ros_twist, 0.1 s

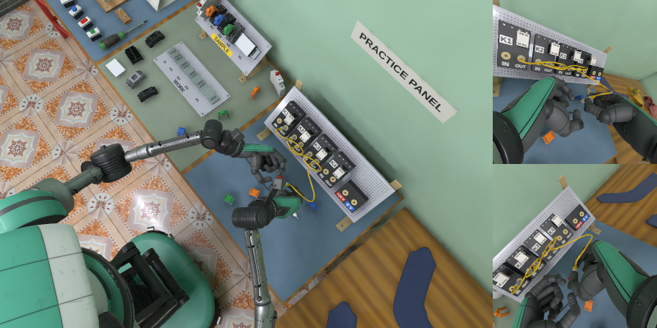R 628 -90 163, 52 56 -64, 45 -82 -35, 1, tips 17 34 106, 19 56 108, 6 45 65, -10 42 58, -22 41 52. L 612 -63 159, -18 -89 -42, -96 7 26, 11, tips 17 -29 107, 18 -65 108, 6 -44 74, -10 -40 65, -22 -39 57. Base. Camera 382 -212 1125, 19 23 -95, 77 -64 0

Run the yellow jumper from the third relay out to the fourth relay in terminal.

right_twist: {linear: {x: 0.046, y: -0.050, z: 0.010}, angular: {x: -0.34, y: -0.61, z: -0.23}}
right_gripper: {position: 0.000}
right_thumb: {thumb_x: 0.000, thumb_y: 0.000, thumb_z: 0.000}
right_index: {index_x: 0.000, index_y: 0.000, index_z: 0.000}
right_middle: {middle_x: 0.000, middle_y: 0.000, middle_z: 0.000}
right_ring: {ring_x: 0.000, ring_y: 0.000, ring_z: 0.000}
right_little: {little_x: 0.000, little_y: 0.000, little_z: 0.000}
left_twist: {linear: {x: 0.012, y: 0.117, z: 0.060}, angular: {x: 0.09, y: -0.07, z: -0.40}}
left_gripper: {position: 0.011}
left_thumb: {thumb_x: 0.000, thumb_y: 0.000, thumb_z: 0.000}
left_index: {index_x: 0.000, index_y: 0.000, index_z: 0.000}
left_middle: {middle_x: 0.000, middle_y: 0.000, middle_z: 0.000}
left_ring: {ring_x: 0.000, ring_y: 0.000, ring_z: 0.000}
left_little: {little_x: 0.000, little_y: 0.000, little_z: 0.000}
cmd_vel: {linear: {x: 0.000, y: 0.000}, angular: {z: 0.00}}
